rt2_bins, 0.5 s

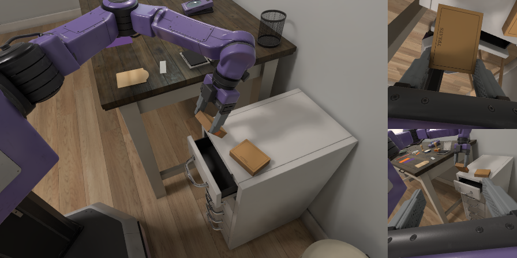R 360 -71 894, -4 99 -13, 100 3 -4, 94. L 373 446 721, -28 -25 -93, 80 -59 -8, 69. Camera 543 18 1212, -30 59 -75, 92 39 -6

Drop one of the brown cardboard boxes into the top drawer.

0 128 128 128 128 128 128 0 119 112 128 80 149 104 78
